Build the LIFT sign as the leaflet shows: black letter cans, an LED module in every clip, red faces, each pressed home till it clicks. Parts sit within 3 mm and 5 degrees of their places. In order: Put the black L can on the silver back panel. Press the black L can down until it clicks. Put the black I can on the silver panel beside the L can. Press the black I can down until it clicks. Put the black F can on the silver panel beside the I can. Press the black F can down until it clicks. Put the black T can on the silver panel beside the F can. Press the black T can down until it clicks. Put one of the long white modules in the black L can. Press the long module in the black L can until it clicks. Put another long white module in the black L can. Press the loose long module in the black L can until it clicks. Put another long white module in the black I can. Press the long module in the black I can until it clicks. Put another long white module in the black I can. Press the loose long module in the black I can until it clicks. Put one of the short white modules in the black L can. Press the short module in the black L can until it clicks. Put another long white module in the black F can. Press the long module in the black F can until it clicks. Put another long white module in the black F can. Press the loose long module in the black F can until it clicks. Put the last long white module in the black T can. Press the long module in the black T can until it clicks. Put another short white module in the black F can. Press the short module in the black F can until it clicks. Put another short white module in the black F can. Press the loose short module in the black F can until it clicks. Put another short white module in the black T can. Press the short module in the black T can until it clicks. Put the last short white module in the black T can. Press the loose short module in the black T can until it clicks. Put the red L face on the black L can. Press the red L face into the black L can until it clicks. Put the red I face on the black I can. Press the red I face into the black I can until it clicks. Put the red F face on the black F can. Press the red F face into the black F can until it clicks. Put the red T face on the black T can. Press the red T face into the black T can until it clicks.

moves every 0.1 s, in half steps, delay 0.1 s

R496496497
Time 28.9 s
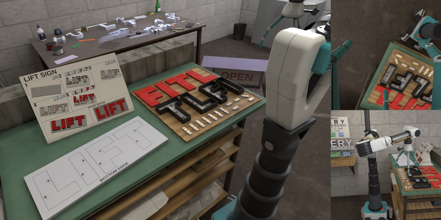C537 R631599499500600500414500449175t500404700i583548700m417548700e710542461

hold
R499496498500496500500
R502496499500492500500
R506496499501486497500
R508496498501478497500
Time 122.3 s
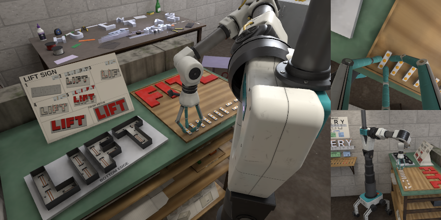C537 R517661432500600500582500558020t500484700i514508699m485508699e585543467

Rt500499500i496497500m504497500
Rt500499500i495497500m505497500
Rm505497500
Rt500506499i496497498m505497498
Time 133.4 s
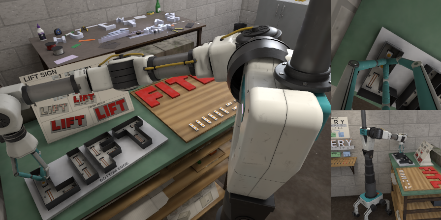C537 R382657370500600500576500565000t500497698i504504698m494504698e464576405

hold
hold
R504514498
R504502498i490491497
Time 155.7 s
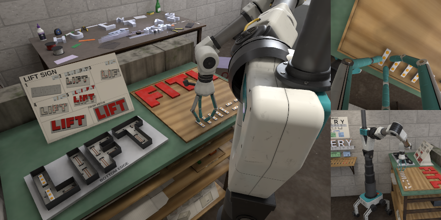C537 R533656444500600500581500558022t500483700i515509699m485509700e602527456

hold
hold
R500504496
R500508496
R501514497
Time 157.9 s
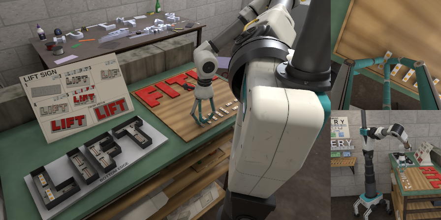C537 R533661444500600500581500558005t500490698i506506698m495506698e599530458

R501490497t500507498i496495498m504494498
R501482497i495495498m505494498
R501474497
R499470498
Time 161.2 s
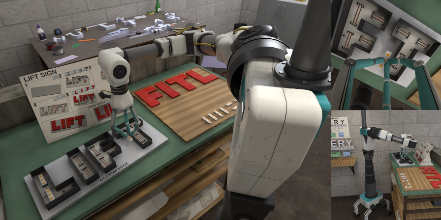C537 R450647410501600500577500564005t500489699i506506698m495506698e519576463

R379496448
R384498450
R393496454501498502500
R404498458
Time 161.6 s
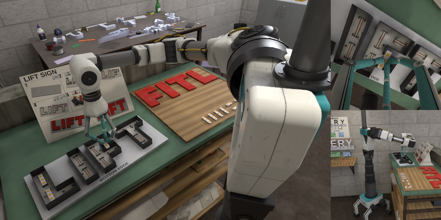C537 R429647401501600500576499565005t500489699i506506698m495506698e500579453

R413496462501498502500
R423498466501498502500
R434498470
R445502473501498502500
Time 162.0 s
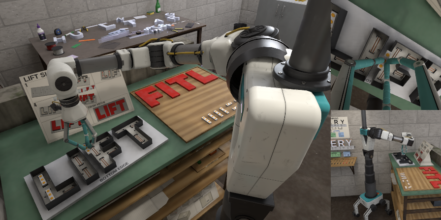C537 R415647395501600500575499566005t500489699i506506698m495506698e489579443

R456506479
R468510484
R482512491
R493510495
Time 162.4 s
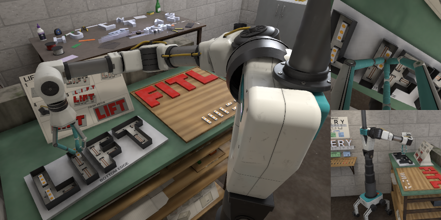C537 R408649393501600500575499566005t500489699i506506698m495506698e484579438

hold
hold
R501498497
hold
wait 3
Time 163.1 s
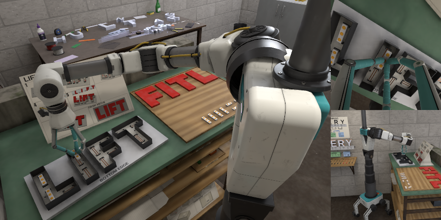C537 R408650392500600500575499566005t500489699i506506698m495506698e484579438

R503498496
R505498497
hold
R504496498
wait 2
R499506498
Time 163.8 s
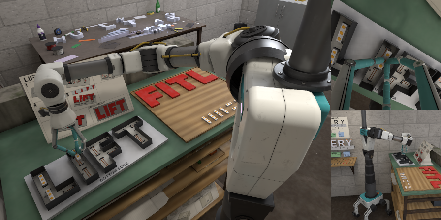C537 R408650392500600500575499566005t500489699i506506698m495506698e484579439

R499516498501500497500
R499526498503500496500
R499528498505500496500
R500524496
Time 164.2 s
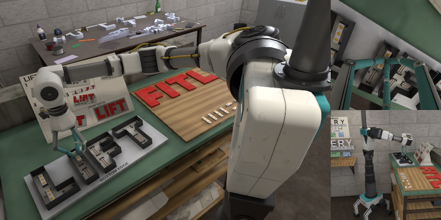C537 R408654393502600501575497566005t500489699i506506698m495506698e483580437

R500516496504500498500
R501510497
R501506497
hold
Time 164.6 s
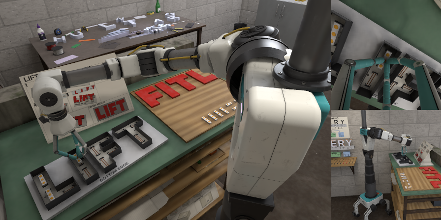C537 R408656393503600503575496566005t500489699i506506698m495506698e482581436

R503502496
R505500496
R507500492
hold
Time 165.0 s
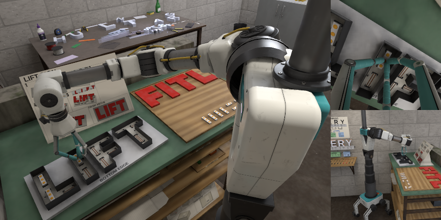C537 R408657392503600503575496566005t500489699i506506698m495506698e483582436

R503500492
R499498494500496500500
R496498493500494500500
R497498495498500501500
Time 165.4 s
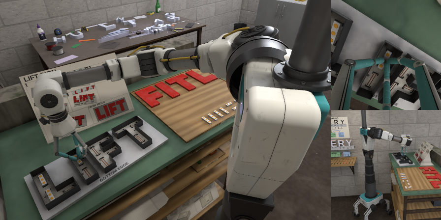C537 R408657392503600503574496567005t500489699i506506698m496506698e482582435

R498500496496508502500
R499500498497504504500
R501500497497496504500
R501500497497496504500
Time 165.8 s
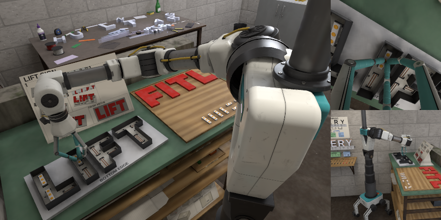C537 R408657392502600501575498566005t500490699i506507698m496507698e483582436

R502500499499502503500
hold
R502500499500502500500
R502500499500498500500
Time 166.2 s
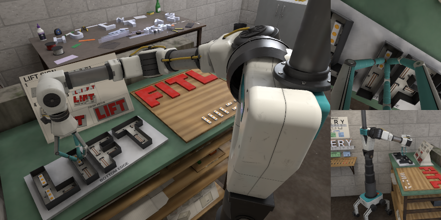C537 R408657392501600501575499566005t500490698i506507698m496507698e484582437

hold
hold
hold
R502498499t500506498i496495498m504494497
R502496499t500502499i500497499m499497499
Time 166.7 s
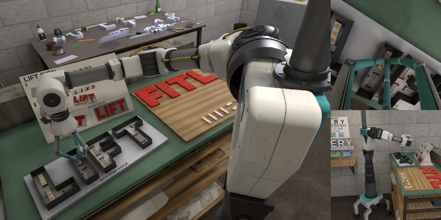C537 R408657392501600501574499567005t500490699i506506698m496506698e484582437

R502494499t500497501i505500501m494500501
R501492497t500496501i507501502m492501502
R501490497t500496501i507501502m492502502
R501488497499502503500t500502500i501499501m500499501
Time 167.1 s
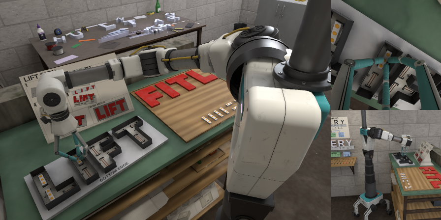C537 R408657392501600501574499567013t500487699i512507699m489507699e484582437

R501488497t500504500i496498500m504498500
R500490496
Rt500504500i495498500m505497500
R500498496t500504500i496498500m504498500
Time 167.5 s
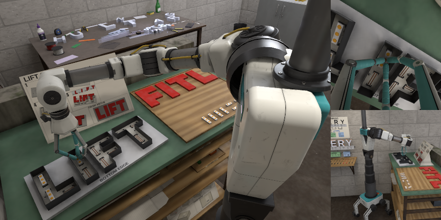C537 R407655392500600500575500566004t500491699i508505699m493504699e484582437

R500502496t500504500i496497500m504497500
R501504497t500504500i496497500m504498500
R501506497t500503499i496497498m505497498
R501510497t500505498i493496497m507496497
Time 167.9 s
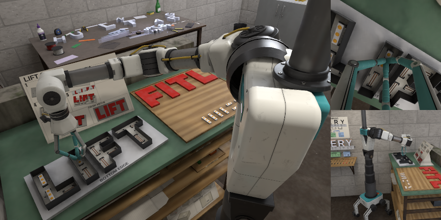C537 R407656392500600500575500566000t500494700i505503700m495503700e484582437

R501514497t500505498i493496497m507496497
R501516497
R501522497
R501526497t500509497i489494496m512493496
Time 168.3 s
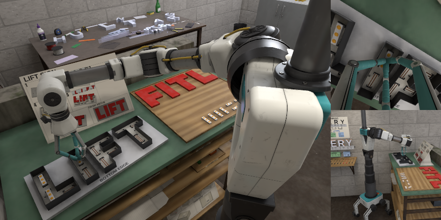C537 R407657392499600500575500566000t500495699i505503699m495503699e484582437

Rt500510497i487492495m513492495
hold
hold
R502516499
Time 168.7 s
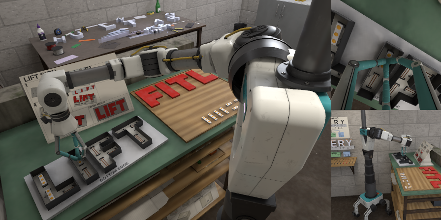C537 R407657392499600500575500566000t500496699i505503699m496504699e484582437

R502504499t500508497i488492495
R502482499t500503498i493496497m507495497
R504460498t500494499i503501499m497501499
R517446503t500488500i509505500m490505500
R536448509t500489501i510506501m490506501
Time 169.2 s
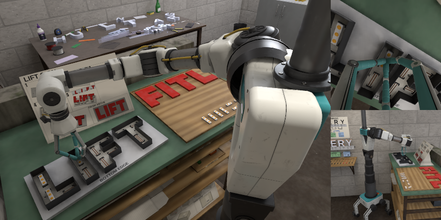C537 R407654392500600500575500566001t500492698i506503698m494503699e484580438

R562468523
R586482534499502498500m497502500
R606494544
R618496547499502498500
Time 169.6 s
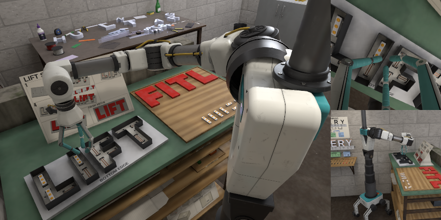C537 R418648396500600500575500566022t500483700i515508700m485509700e494579448

R624498549500502500500
R626498550500504500500
R625498551
R625498551501504497500
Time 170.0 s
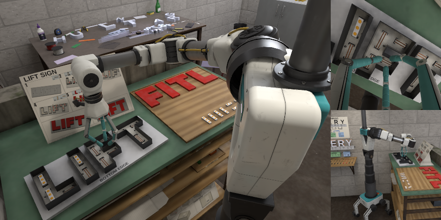C537 R439648405499600500576501564022t500483700i515509700m485509699e513578460

R624498549
R626498548
R626496550499502498500
R625498551499504498500
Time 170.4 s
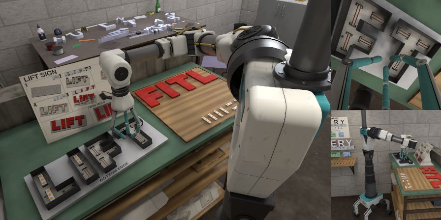C537 R460649414499600500577500563022t500483700i515509700m485509699e534573469

R625498551
R624498549
R624496549499502498500
R624496549499504498500
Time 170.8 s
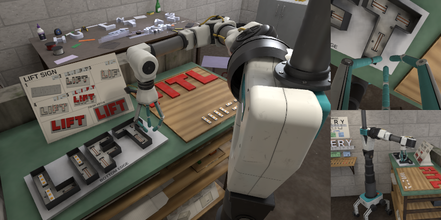C537 R482649424499600500578500562022t500483700i515509700m485509699e558562472

R626496548
R625498551
R625498551500502500500
R625498551e628394444
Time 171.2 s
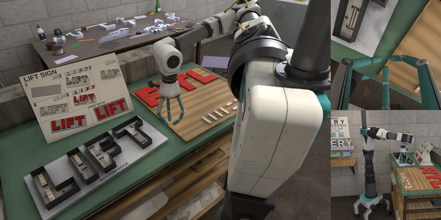C537 R503648433500600500580500561022t500483700i515509700m485509699e582545468

R624496549500504500500
R624498549
R621504548
R614512547502502499500
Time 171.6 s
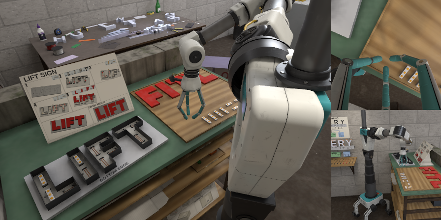C537 R524649442500600500581500559022t500483700i515509700m485509699e601527457

R595524536
R571534528500502500500
R543536515499502498500
R521530507
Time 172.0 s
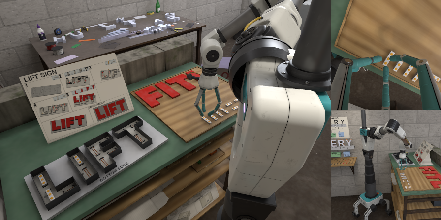C537 R540653449499600500581500559022t500483700i515509700m485509699e606520450

R507518501
hold
hold
hold
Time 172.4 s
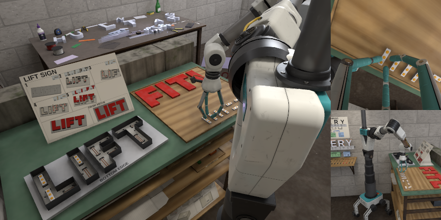C537 R542656450500600500581500558022t500483700i515509700m485509699e606521451

R498498496
hold
R498502496
R499506498
R499512498e501514506
R499516498
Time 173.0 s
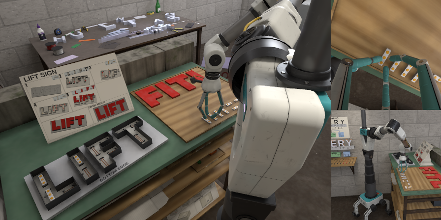C537 R542657450500600500581500558022t500483700i515509700m485509699e605522452

R498516496
R498514496
R498510496
R501508497
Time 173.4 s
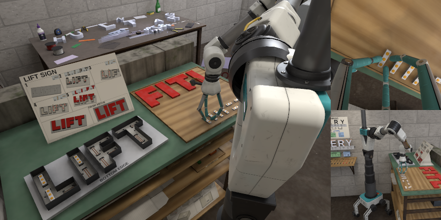C537 R542660450500600500581500558022t500483700i515509700m485509699e604524453

R501504497
hold
hold
Rt500503500i497498500m502499500
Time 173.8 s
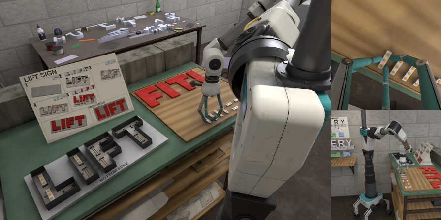C537 R542661450500600500581500558022t500483700i515509700m485509699e604525454

Rt500505500i495497500m504498500
Rt500505500i495497500
Rt500500499i495497499m504497500
Rm504497500
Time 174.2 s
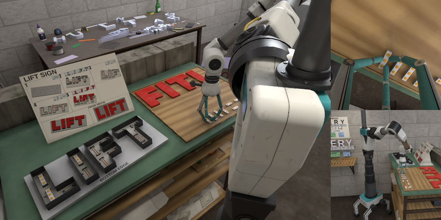C537 R542661450500600500581500558016t500485700i512507700m488508700e604524454

Rt500503499m501498499
Rt500509498i493496497m506496497
Rt500510497i491495496m508495496
Rm507495497
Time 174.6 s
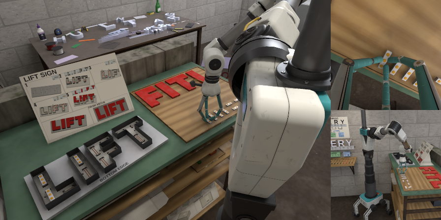C537 R542661450500600500581500558009t500487699i507506698m492506698e604524454

R499498498t500507498
R499494498t500506499i495494498m505495498
R499486498t500507498i494494497
R498476496
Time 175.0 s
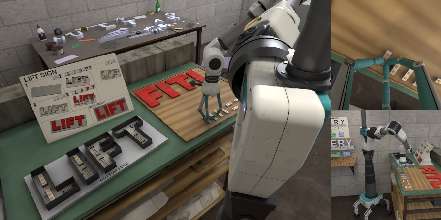C537 R542660450500600500581500558004t500489699i504505698m494505697e604524453

R500472496
R500472496
R499480498
hold
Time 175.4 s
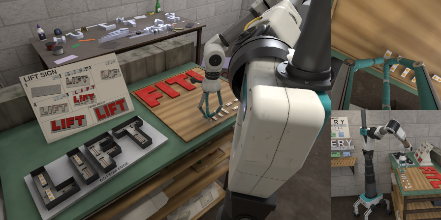C537 R542656449500600500581500558004t500489698i504505698m494505697e606521451

R499496498
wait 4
R497498499
hold
hold
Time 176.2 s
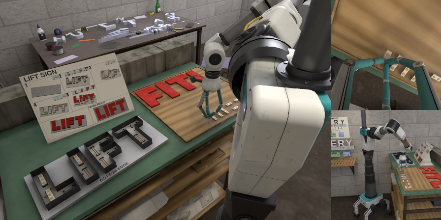C537 R542656450500600500581500558004t500489698i504506698m494505697e606521451

hold
R498496496
R498490496
R496482495
R492474493
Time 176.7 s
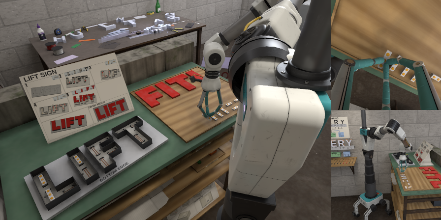C537 R542655450500600500581500558004t500489698i504506698m494504697e606521451

R482468486
R472468480
R458470474
R448474465500498500500
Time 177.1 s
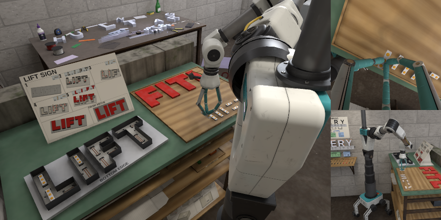C537 R538650448500600500582500558004t500489698i504506698m494504697e606520451

R433480459
R424486453500498500500
R414494446500498500500
R405496442500498500500
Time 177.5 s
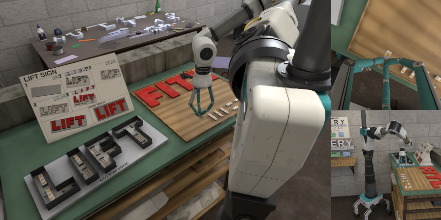C537 R527647441500600500581500559004t500489698i504506698m494505697e598528458

R396498437500496500500
R390498434
R387498428
R385498429501498502500
